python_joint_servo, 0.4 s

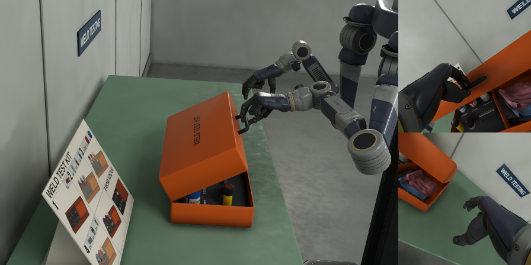R joints -19 6 26 133 3 -93 -6, 417 -211 202, 14 0 -99, 99 1 14, 80, tips 15 -1 124, 24 94 125, 6 94 125, -10 40 66, -22 39 59. L joints 56 58 -107 127 -16 -76 78, 493 129 246, 59 0 -81, -81 0 -59, 7, tips 16 -36 125, 24 -58 126, 7 -58 125, -11 -43 56, -22 -42 51. Torso joints 636. Base. Camera 687 1608 837, -3 -92 -40, -100 0 7
right.servo_j([-0.338, 0.105, 0.446, 2.315, 0.048, -1.631, -0.106])
right.gripper.move(0.080)
right.move_thumb(0.015, -0.001, 0.124)
right.move_index(0.024, 0.094, 0.125)
right.move_middle(0.006, 0.094, 0.125)
right.move_ring(-0.010, 0.040, 0.066)
right.move_little(-0.022, 0.039, 0.059)
left.servo_j([0.978, 1.005, -1.870, 2.210, -0.283, -1.331, 1.364])
left.gripper.move(0.007)
left.move_thumb(0.016, -0.036, 0.125)
left.move_index(0.024, -0.058, 0.126)
left.move_middle(0.007, -0.058, 0.125)
left.move_ring(-0.011, -0.043, 0.056)
left.move_little(-0.022, -0.042, 0.051)
torso.move(0.636)
base.move(0.000, 0.000, 0.000)

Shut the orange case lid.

right.servo_j([-0.339, 0.108, 0.446, 2.314, 0.046, -1.633, -0.107])
right.move_little(-0.021, 0.039, 0.059)
left.servo_j([1.087, 0.936, -2.149, 2.189, -0.564, -1.308, 1.507])
left.gripper.move(0.000)
left.move_thumb(0.017, -0.059, 0.116)
left.move_index(0.022, -0.048, 0.122)
left.move_middle(0.006, -0.050, 0.121)
left.move_little(-0.022, -0.041, 0.051)
